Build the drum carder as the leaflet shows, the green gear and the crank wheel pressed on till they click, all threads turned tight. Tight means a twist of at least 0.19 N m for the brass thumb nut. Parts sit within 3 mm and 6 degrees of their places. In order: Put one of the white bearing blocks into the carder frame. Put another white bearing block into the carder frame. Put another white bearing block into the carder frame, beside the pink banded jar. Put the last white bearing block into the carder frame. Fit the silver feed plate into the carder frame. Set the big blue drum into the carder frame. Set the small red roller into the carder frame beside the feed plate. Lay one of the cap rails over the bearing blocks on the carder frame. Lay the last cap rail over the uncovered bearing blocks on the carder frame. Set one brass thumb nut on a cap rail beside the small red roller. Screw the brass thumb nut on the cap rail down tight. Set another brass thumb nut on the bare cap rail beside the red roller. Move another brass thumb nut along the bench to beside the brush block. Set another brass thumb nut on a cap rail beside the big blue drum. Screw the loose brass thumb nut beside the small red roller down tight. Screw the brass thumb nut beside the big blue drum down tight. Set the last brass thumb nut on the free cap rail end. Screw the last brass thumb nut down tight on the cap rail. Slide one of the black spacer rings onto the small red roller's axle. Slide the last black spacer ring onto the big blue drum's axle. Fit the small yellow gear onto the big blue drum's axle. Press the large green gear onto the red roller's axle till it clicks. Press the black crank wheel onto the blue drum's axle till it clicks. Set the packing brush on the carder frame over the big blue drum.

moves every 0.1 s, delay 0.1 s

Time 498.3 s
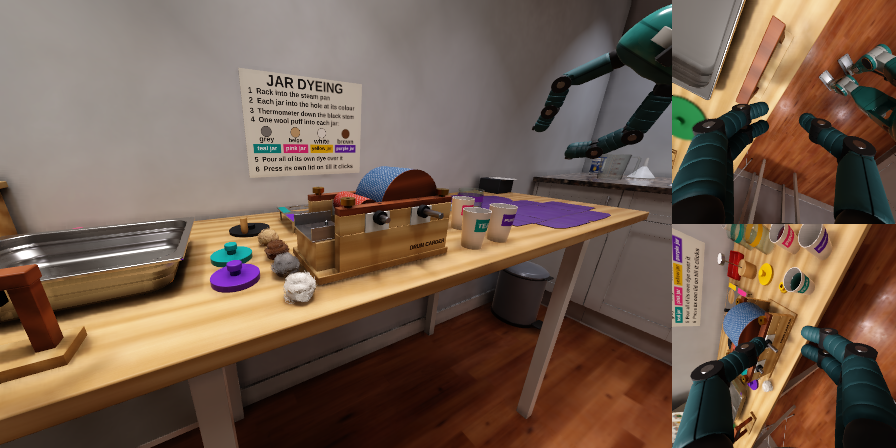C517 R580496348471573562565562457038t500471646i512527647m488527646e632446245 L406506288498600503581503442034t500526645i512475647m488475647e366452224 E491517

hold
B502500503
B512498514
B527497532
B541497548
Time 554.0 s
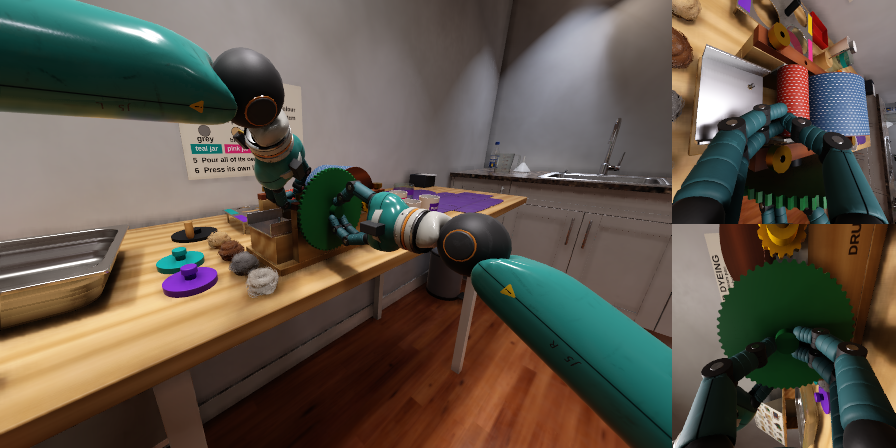C517 R500528364438503579502600498015t500485644i512518646m488515645e571552258 L478521372505560580559434547000t500504644i512495646m488494647e425484270 E479517

hold
R489500506
hold
R491500503 L511500497
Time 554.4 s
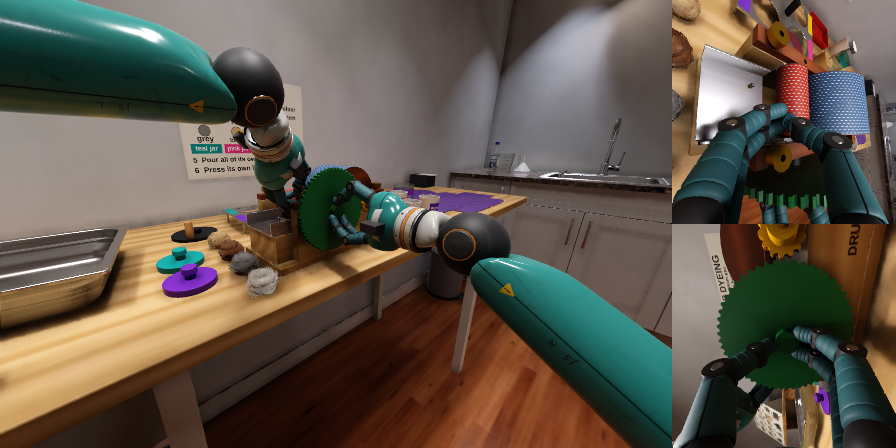C517 R500528365438503579502600498015t500485644i512518646m488515645e571552259 L478521372505560580559434547000t500504644i512495646m488494647e425484270 E479517

R493500500 L508500500
R496500497 L506500503
R498500494 L504500504
R500500493 L503499504
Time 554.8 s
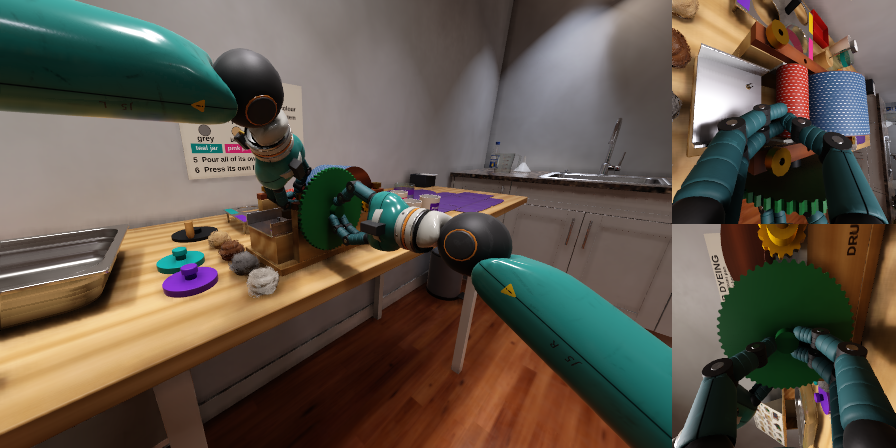C517 R500528364438504579503600497015t500485644i512518646m488515645e571552258 L478522374506561579558434547000t500504644i512495646m488494647e426484270 E479517

R501500492 L502498502
hold
hold
hold
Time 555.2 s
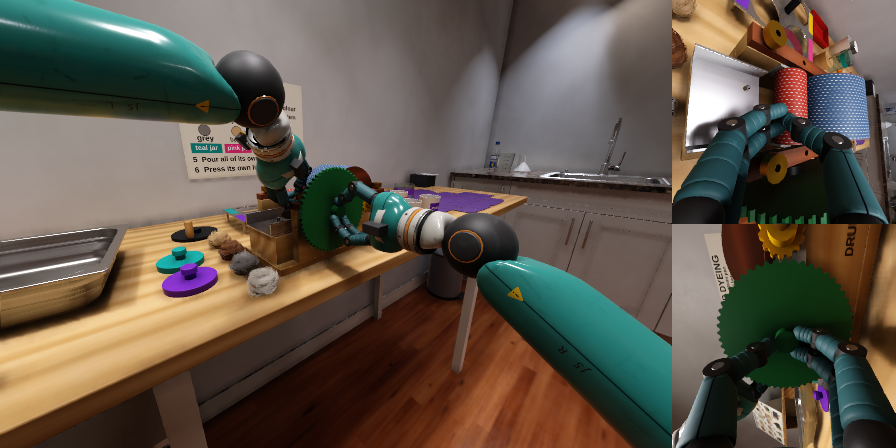C517 R501528363438504579503600497015t500485644i512518646m488515645e571552257 L478522374506561579558433547000t500504644i512495646m488495647e427484271 E479517

hold
hold
R498500498 L500499501
R497500500 L499499503
L499499503
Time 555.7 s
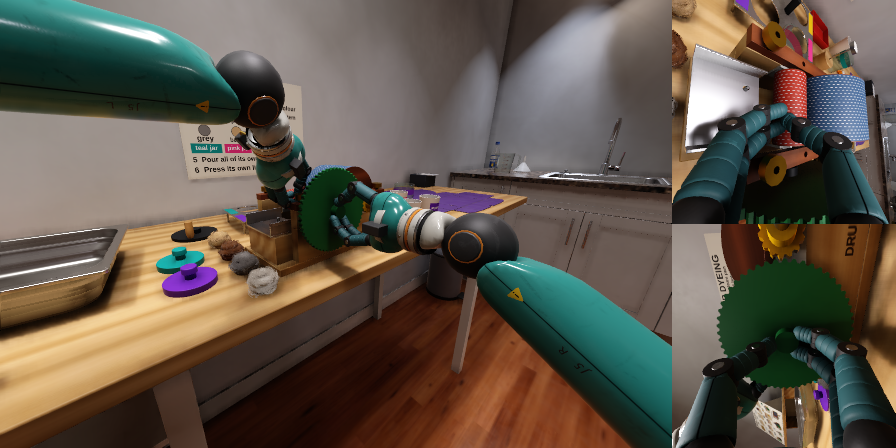C517 R500528363438504579503600497015t500485644i512518646m488515645e571552257 L478521375506561579557433547000t500504644i512495646m488495647e427484271 E479517

R497500500
hold
hold
Rt500520490i500482493m500486494 L497498505500498500500
Rt500507497i500494498m500495498 L493494508500496500500
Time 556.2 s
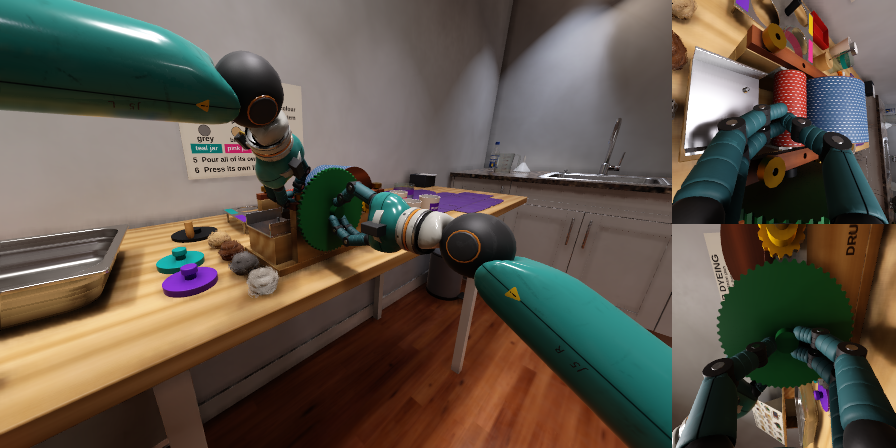C517 R500528363438504579502600497015t500485644i512518646m488515645e571552257 L478521375505561579557433548000t500504644i512495646m488495647e428483271 E479517

Rt500499500i500501500m500501500 L493483508
R500501498t500498500i500502500m500502500 L496474505500498500500
R505500492t500497500i500503500m500503500 L497465502
R512500484t500496500i500504500m500503500 L498462501500499500500
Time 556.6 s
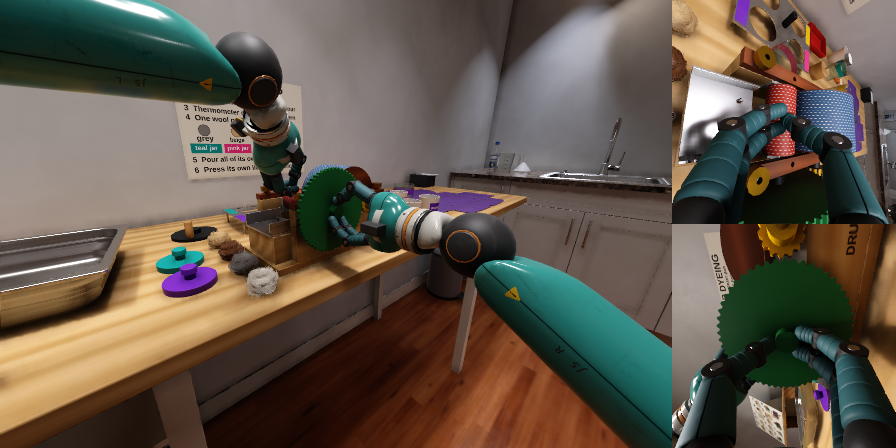C517 R500528362438504578502600497020t500482645i512521647m488517646e572553256 L475513378502561579555433550000t500504644i512495646m488496647e429477272 E479517

R521499474t500493501i500505500m500506501 L499458500
R524499470i500503500m500506501 L500459500t500498500
R516499480t500495501m500505501 L500474500
R506500493 L500491500
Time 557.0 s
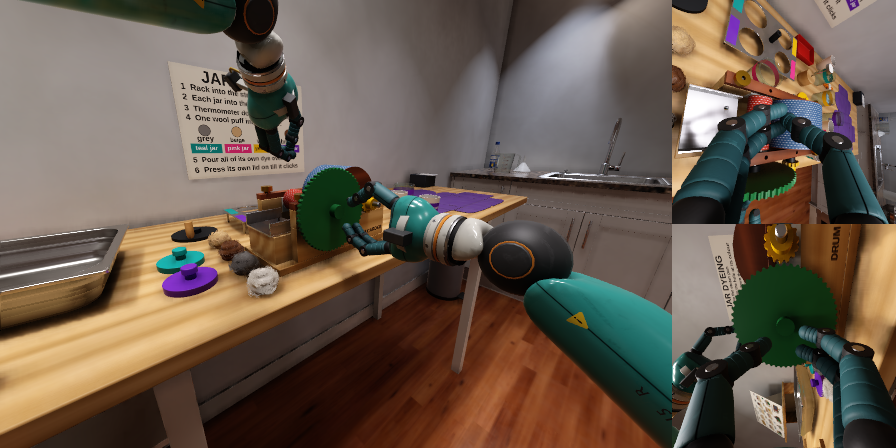C517 R509527351438504579502600497032t500475645i512525647m488523646e578554246 L475495378501561579555433550000t500504645i512495646m488496647e430469273 E479517

Rm500502500
Lt500499499
hold
hold
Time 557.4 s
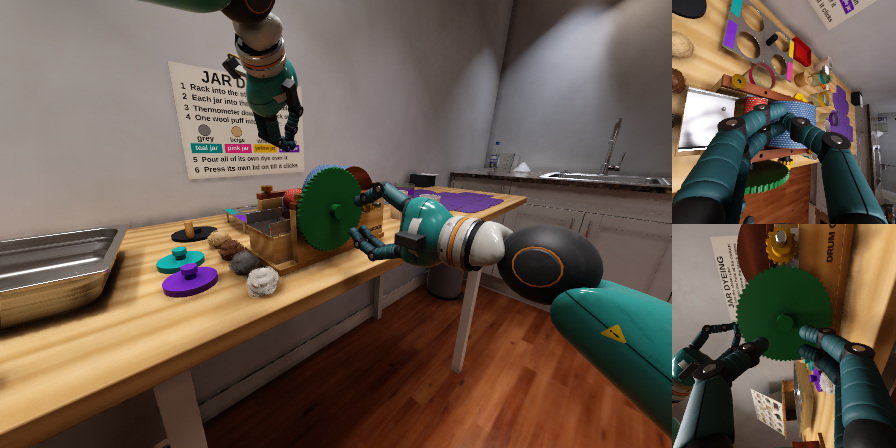C517 R509528351438504578502600497034t500474646i512525647m488525646e579554245 L475495378501561579555433550000t500504645i512495646m488496647e430469272 E479517

Lt500498499i500501499
L501500500
hold
Lt500498500
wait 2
R511492498488501506500t500496500i500504500m500504500e497500502
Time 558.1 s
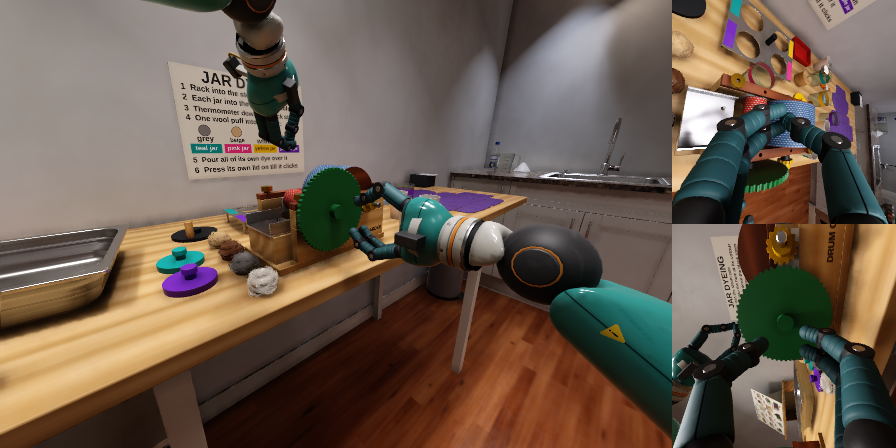C517 R509528351438504578502600497034t500474646i512525647m488525646e579554246 L475495378501561579555433550000t500504645i512495646m488496647e430469272 E479517

R523485496475502511500
R528481495470504513500t500496500
R529482495470506513500
R528482496471508512500
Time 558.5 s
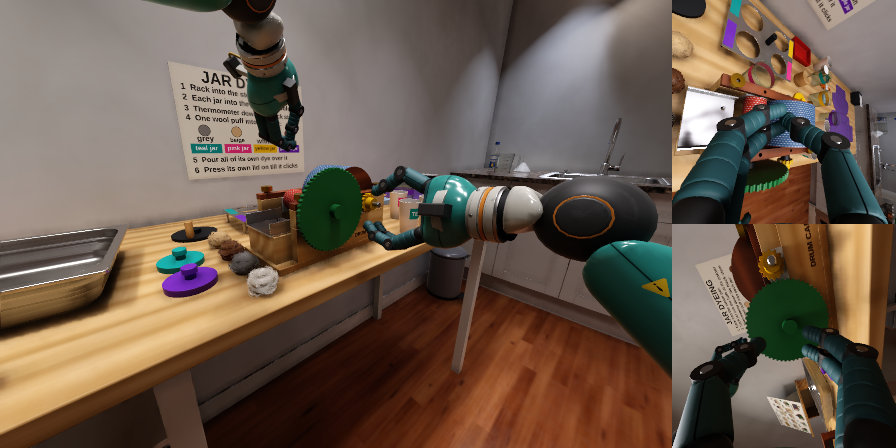C517 R518522349440521577486592464041t500470646i512529647m488529646e575554250 L475495378501561579555433550000t500504645i512495646m488496647e430469272 E479517

R528482496471509512500
R528482496471511511500
R528483496471512511500
R528483496472513511500e515478542
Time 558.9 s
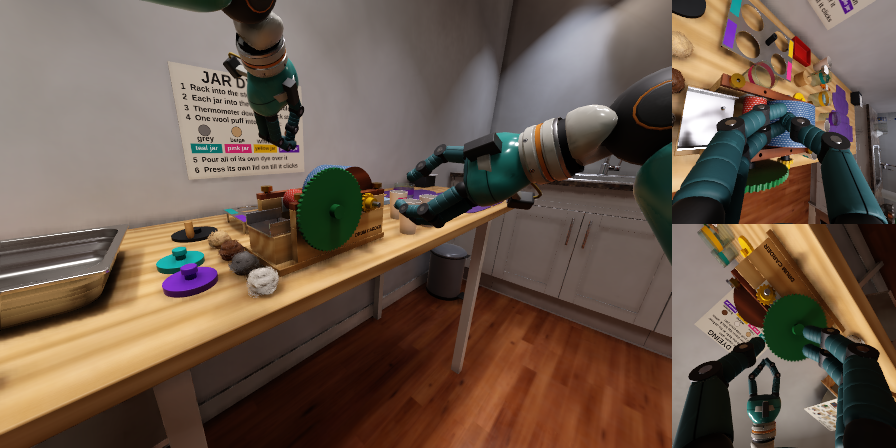C517 R532513347446545571460561431042t500470646i512529647m488529646e573549265 L475495378501561579555433550000t500504645i512495646m488496647e430469272 E479517

R528483496472515510500e534471540
R528483497472516509500e540465537
R528481497473517509500e540461533
R528483496474518509500e539460527
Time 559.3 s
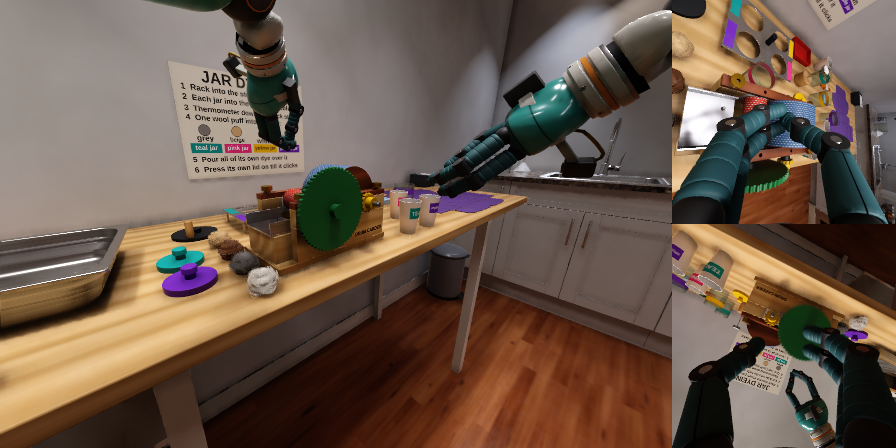C517 R543507346452562562440529425042t500470646i512529647m488529646e589535281 L475495378501561579555433550000t500504645i512495646m488496647e430469272 E479517

R528483496475520508500e538458522
R528482497475521507500e536455517
R526483497477520505500e533456512
R516490498486513503500e521472505
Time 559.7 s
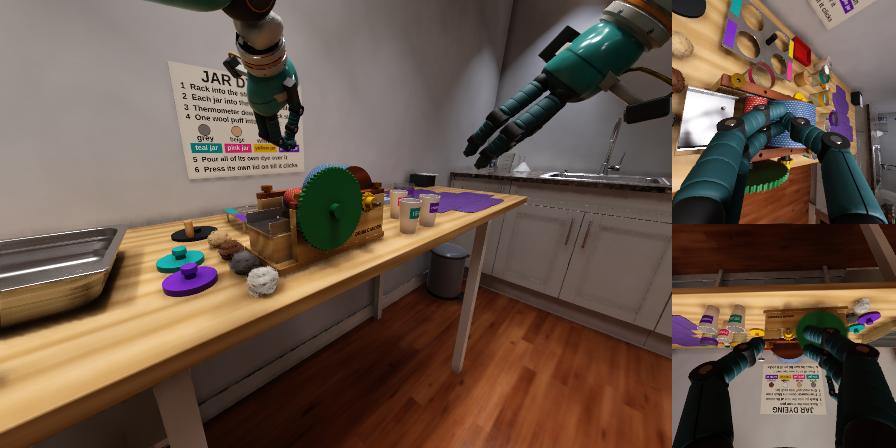C517 R555500344461578549418496443042t500470646i512529647m488529646e604516288 L475495378501561579555433550000t500504645i512495646m488496647e430469272 E479517

Re508490501
hold
R500500500500500500500
hold
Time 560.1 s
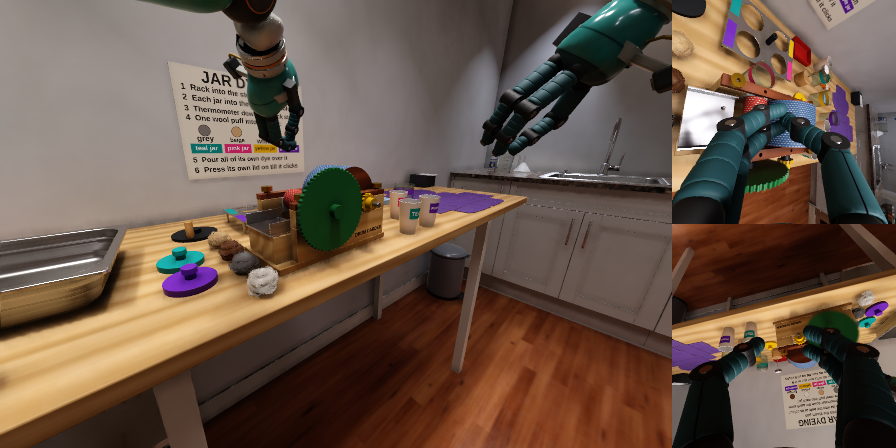C517 R558498343464581546414490450042t500470646i512529647m488529646e606514288 L475495378501561579555433550000t500504645i512495646m488496647e430469272 E479517

hold
B501500504
B506502516
B513505532
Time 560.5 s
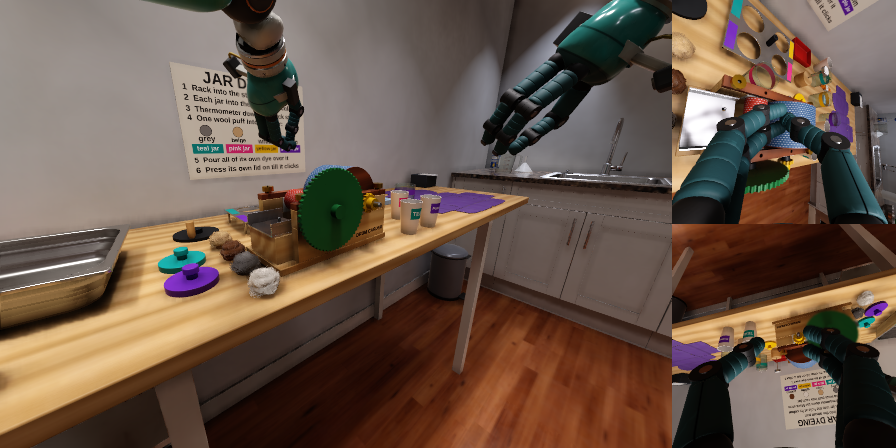C517 R558498343463581546414490450042t500470646i512529647m488529646e606514289 L475495378501561579555433550000t500504645i512495646m488496647e430469273 E479517

B520507549
B524509560
B525510564
B524509561
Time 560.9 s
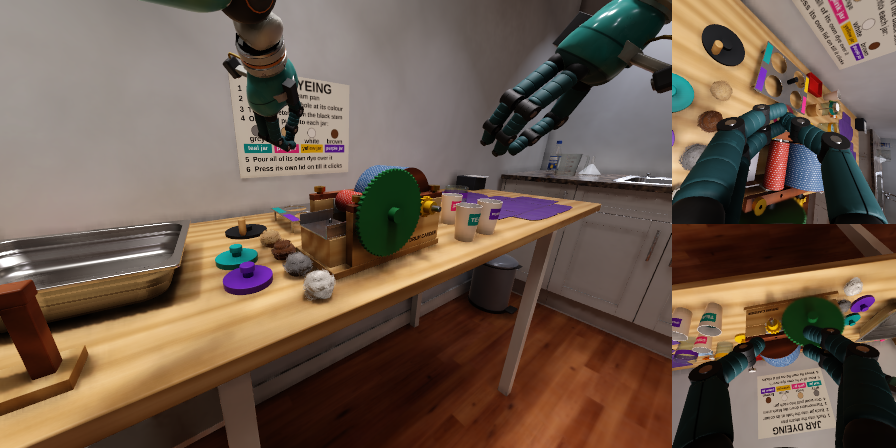C517 R558498343463581546414490450042t500470646i512529647m488529646e606514288 L475495378501561579555433551000t500504645i512495646m488496647e430469272 E479517

B521508553
B515506539
B508503522
hold
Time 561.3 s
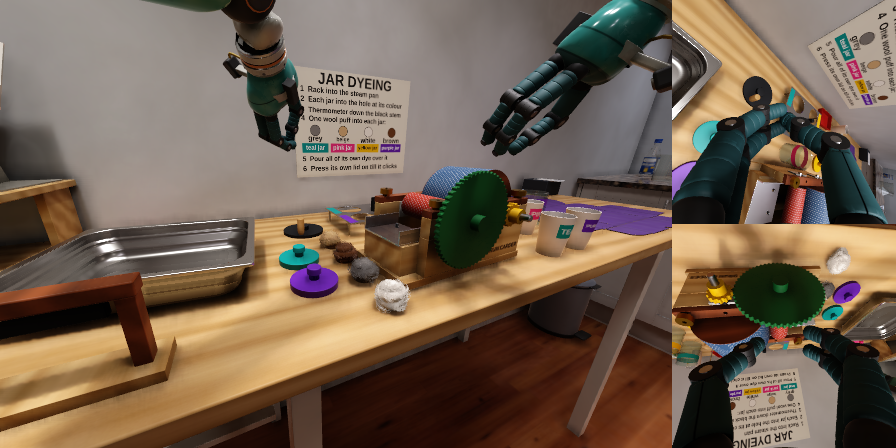C517 R558498343464581545414490450042t500470646i512529647m488529646e607514288 L475495378502561579555433550000t500504645i512495646m488496647e430469272 E479517

B500500501
B501500502
B502500505
B503501507
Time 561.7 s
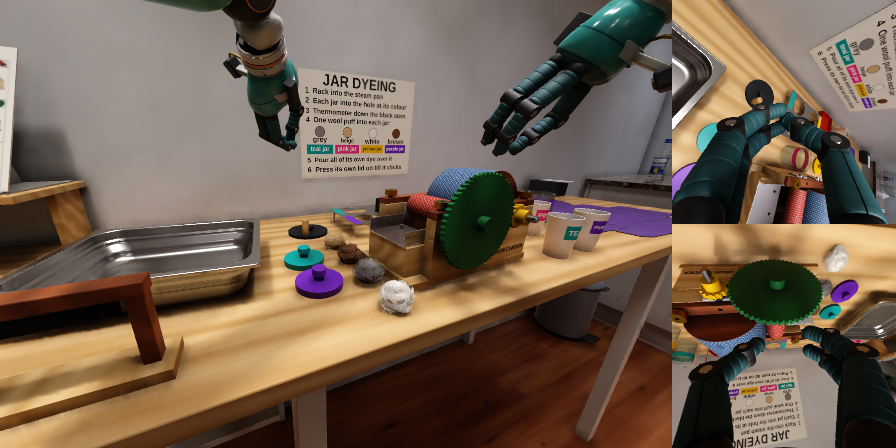C517 R558498343464581546414490450042t500470646i512529647m488529646e607514288 L475495378501561579555433550000t500504645i512495646m488496647e430469272 E479517

B504501508
L500499499 B504501510
B504502511
B505502513
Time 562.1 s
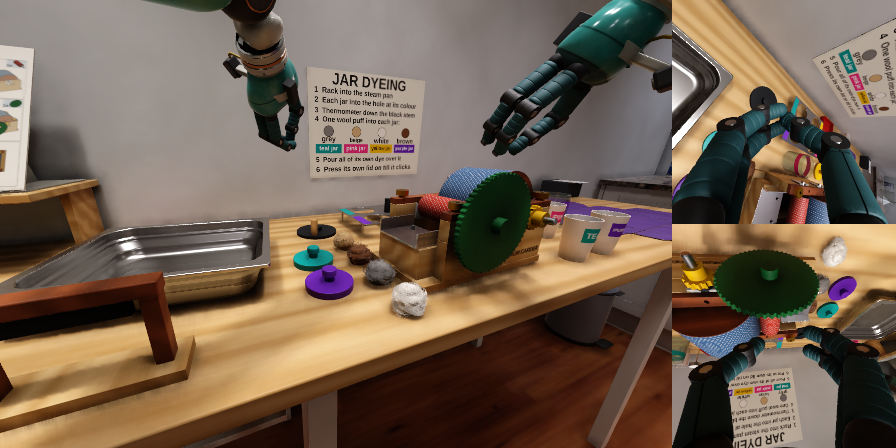C517 R558498343463581546414490450042t500470646i512529647m488529646e606514288 L475495378501561579555433550000t500504645i512495646m488496647e430469272 E479517

B506502514
B506502515
B506502515
B506502516
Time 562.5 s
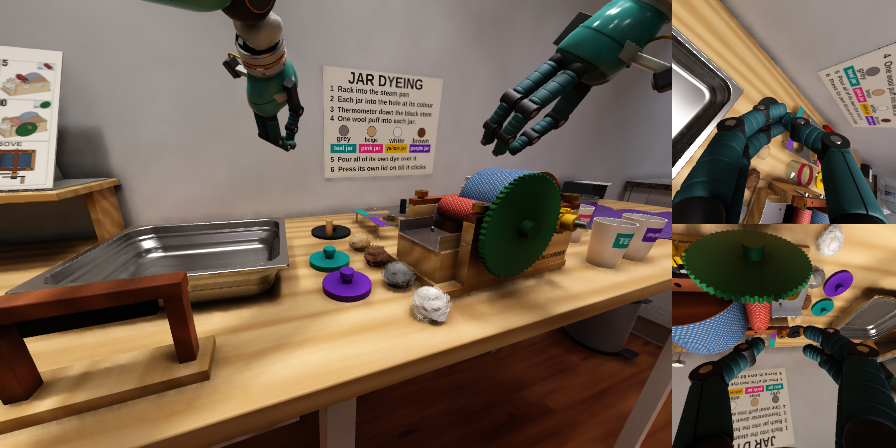C517 R558498343463581546414490450042t500470646i512529647m488529646e606514288 L475495378501561579555433550000t500504645i512495646m488496647e430469272 E479517

B507502517
B507502518
B507502518
B507503518
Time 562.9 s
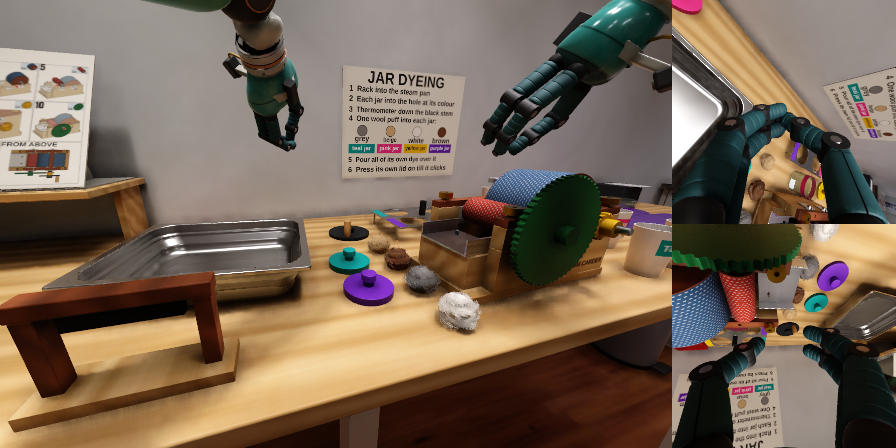C517 R558498343464581546414490450042t500470646i512529647m488529646e607514287 L475495378502561579555433550000t500504645i512495646m488496647e431469272 E479517

B507503517
B507502517
B507502517
B506502516
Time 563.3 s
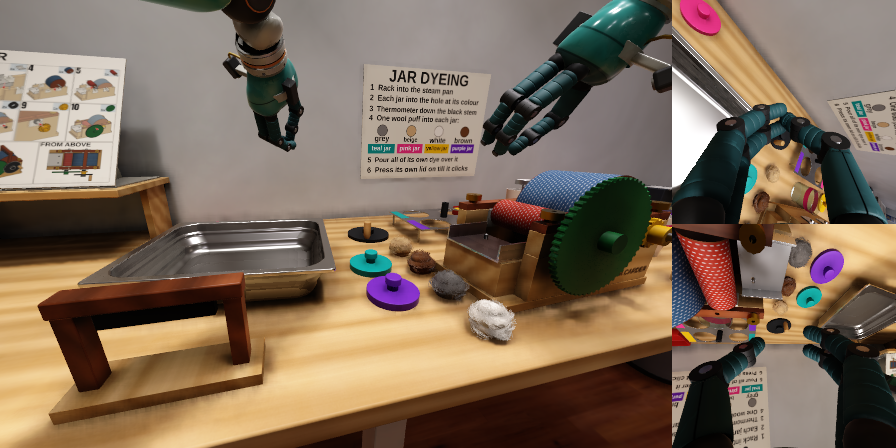C517 R558498343464581546414490450042t500470646i512529647m488529646e606514288 L475495378502561579555433550000t500504645i512495646m488496647e430469272 E479517

B506502516
B506502515
B505502514
B505502512
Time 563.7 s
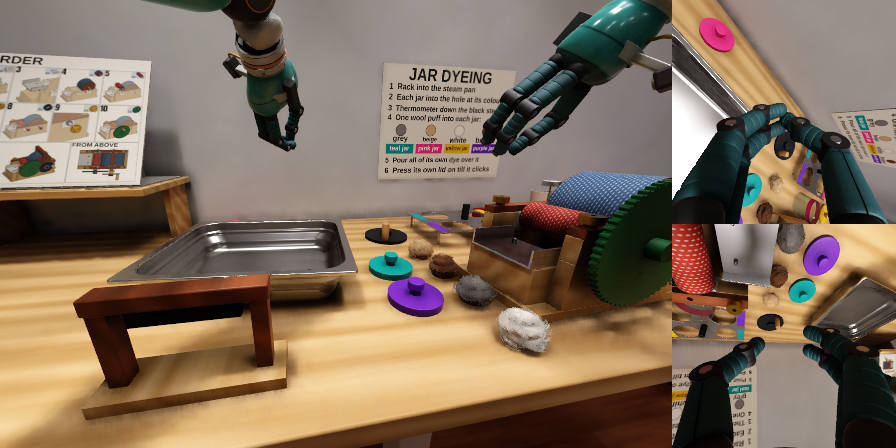C517 R558498343464581546414490450042t500470646i512529647m488529646e606514288 L475495378502561579555433550000t500504645i512495646m488496647e430469272 E479517

B505501511
B504501509
B503501508
B502501507
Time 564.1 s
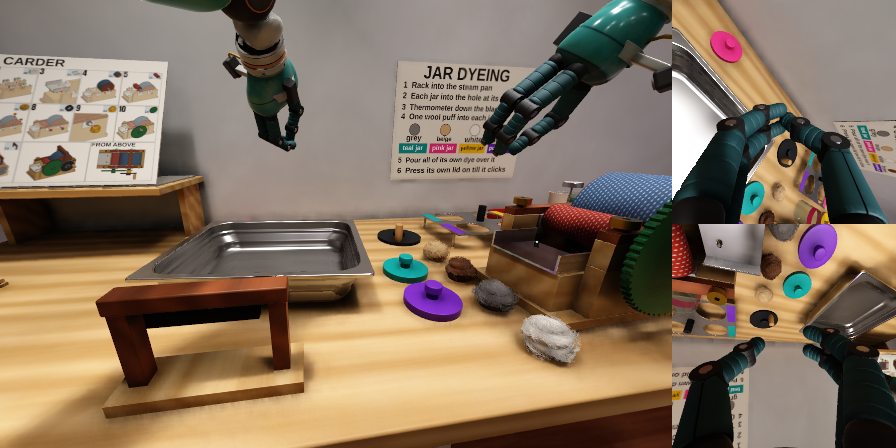C517 R558498343464581546414490450042t500470646i512529647m488529646e606514288 L475495378502561579555433550000t500504645i512495646m488496647e430469272 E479517

B502501505
B501500503
hold
B500500501
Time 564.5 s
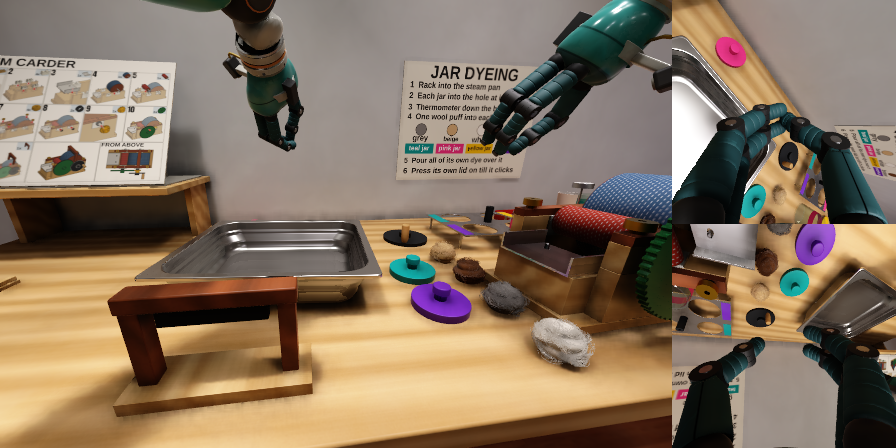C517 R558498343464581546414490450042t500470646i512529647m488529646e606514288 L475495378502561579555433550000t500504645i512495646m488496647e430469272 E479517

hold
B501500501
B501500502
B501501503
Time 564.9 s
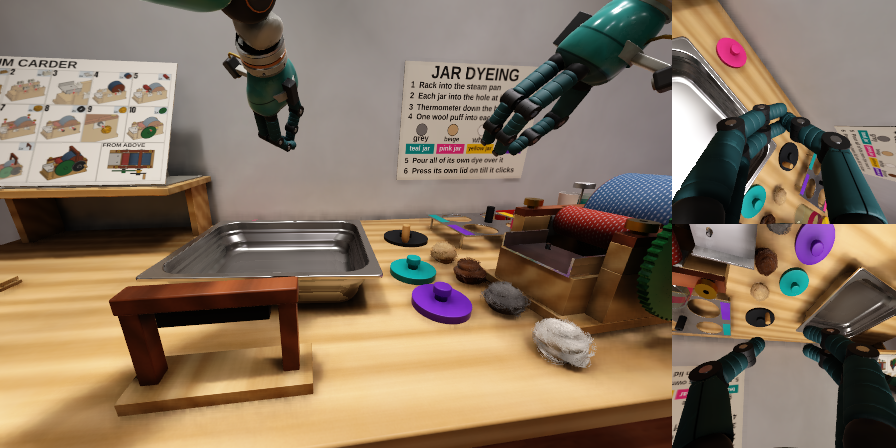C517 R558498343463581546414490450042t500470646i512529647m488529646e606514288 L475495378501561579555433550000t500504645i512495646m488496647e430469272 E479517

B501501503
B502501504
B502500504
B502500505
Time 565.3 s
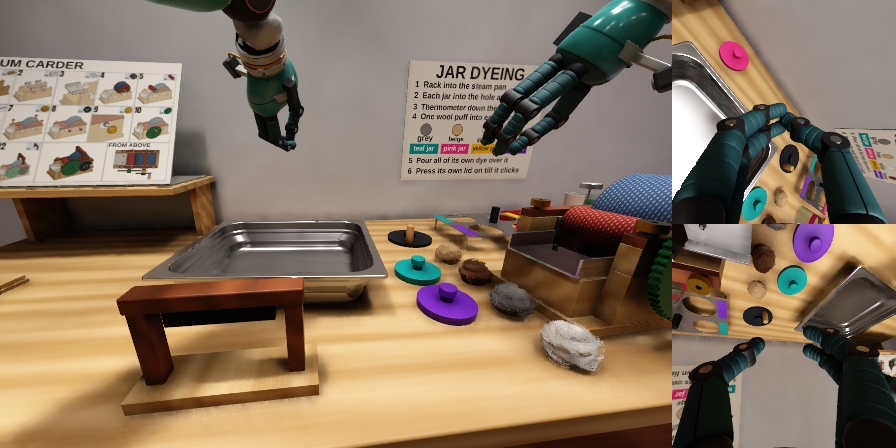C517 R558498343464581546414490450042t500470646i512529647m488529646e606514289 L475495378502561579555433550000t500504645i512495646m488496647e430469272 E479517

B502501505
B502501506
B502501506
B503501507
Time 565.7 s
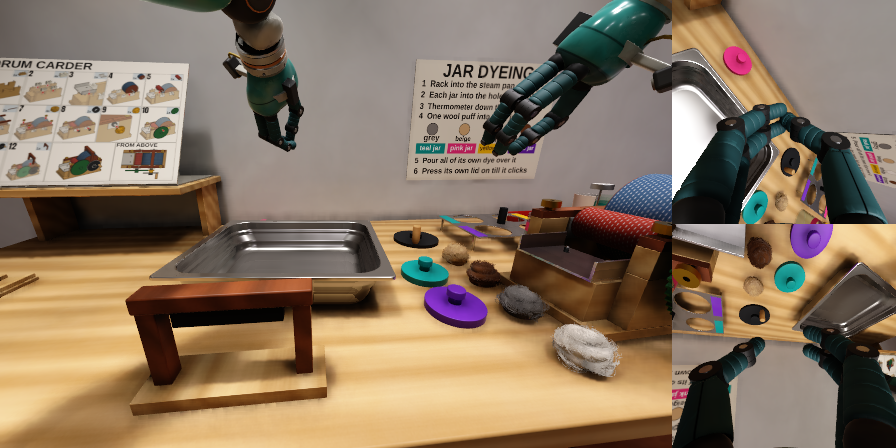C517 R558498343464581546414490450042t500470646i512529647m488529646e606514289 L475495378502561579555433550000t500504645i512495646m488496647e430469272 E479517

B503501507
B503501507
B503501508
B503501508
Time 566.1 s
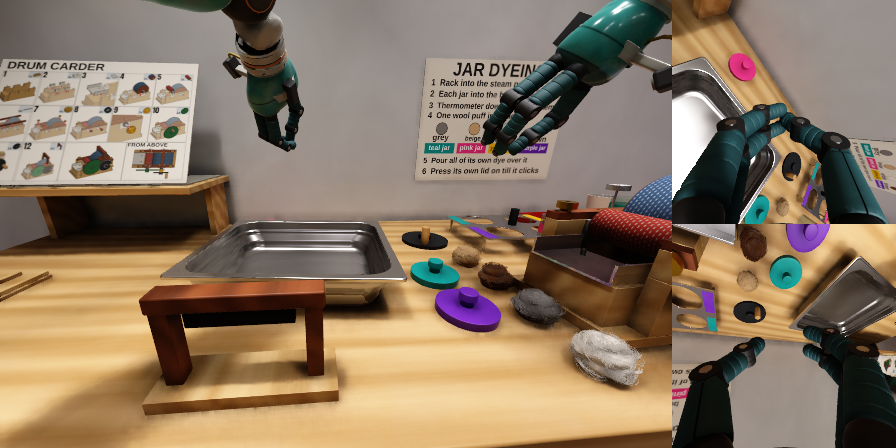C517 R558498343463581546414490450042t500470646i512529647m488529646e606514289 L475495378501561579555433550000t500504645i512495646m488496647e430469272 E479517

B503501508
B504501508
B504501509
B504501509
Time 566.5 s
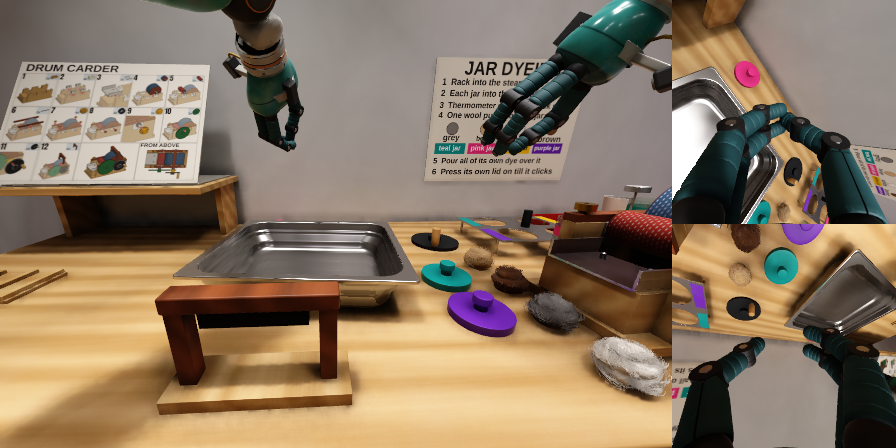C517 R558498343464581546414490450042t500470646i512529647m488529646e607514289 L475495378501561579555433550000t500504645i512495646m488496647e430469273 E479517

B496500491
R500502504 B491499477
B492499480
hold
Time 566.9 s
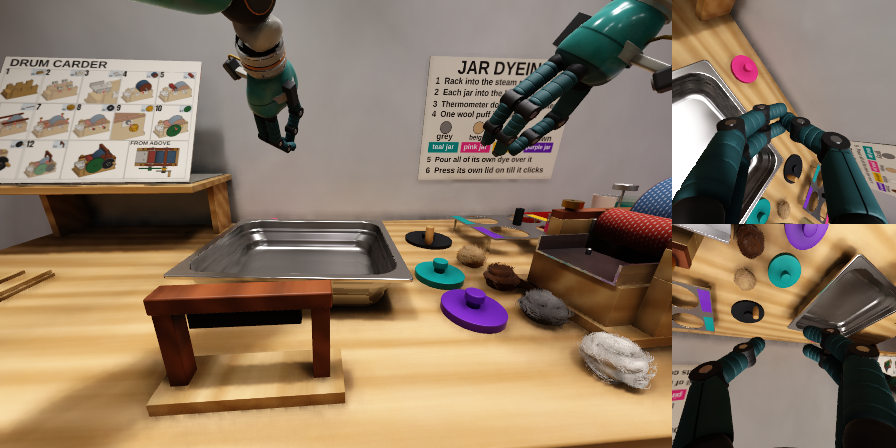C517 R558498343463581546414490450042t500470646i512529647m488529646e606514289 L475495378501561579555433550000t500504645i512495646m488496647e429469273 E479517

hold
hold
hold
hold
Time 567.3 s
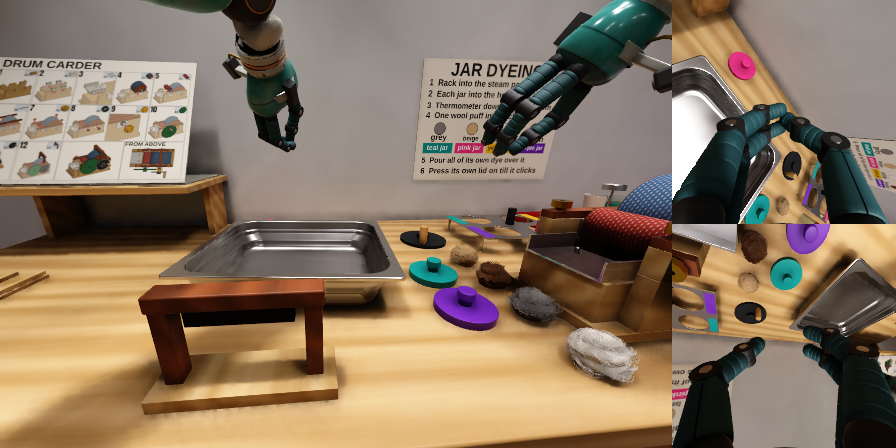C517 R558498343463581546414490450042t500470646i512529647m488529646e606514288 L475495378501561579555433550000t500504645i512495646m488496647e430469272 E479517

hold
hold
hold
hold
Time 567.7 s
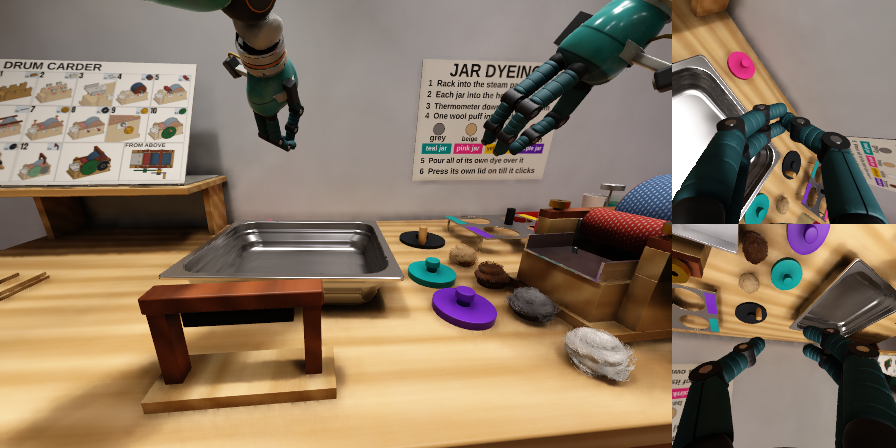C517 R558498343464581546414490450042t500470646i512529647m488529646e607514288 L475495378501561579555433550000t500504645i512495646m488496647e430469272 E479517

hold
hold
hold
hold
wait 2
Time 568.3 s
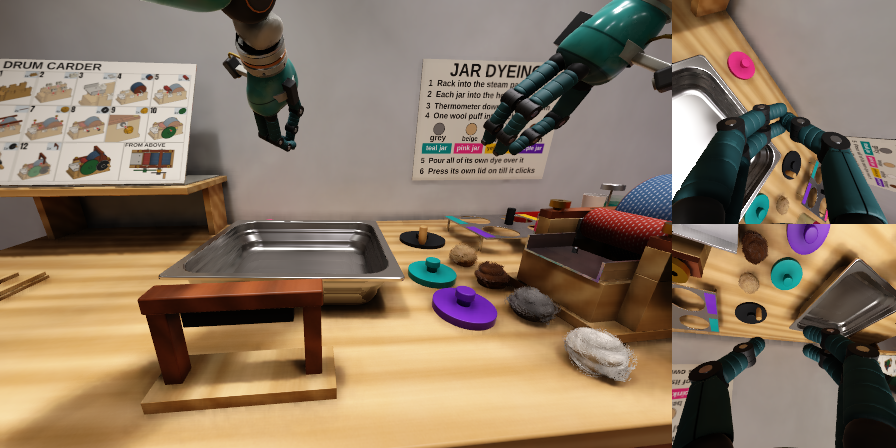C517 R558498343463581546414490450042t500470646i512529647m488529646e606514288 L475495378501561579555433550000t500504645i512495646m488496647e430469272 E479517

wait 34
E496500
E476500
E447500
E421500
E412500
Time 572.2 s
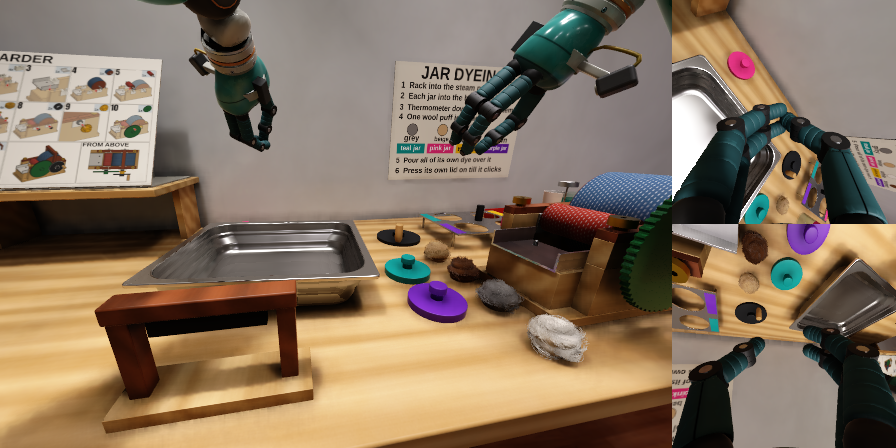C517 R538498352456581539424490436042t500470646i512529647m488529646e595514306 L450495372488561578545433559000t500504645i512495646m488496647e424469260 E469517

E425500
hold
hold
hold
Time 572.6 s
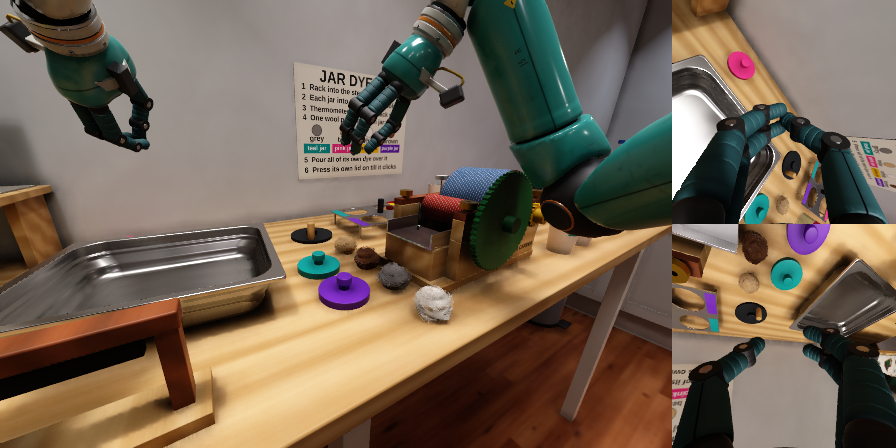C517 R507498358448581526443490418042t500470646i512529647m488529646e573514329 L416495356468561573529433569000t500504645i512495646m488496647e420469241 E454517

hold
hold
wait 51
Re504498500
Re517489501
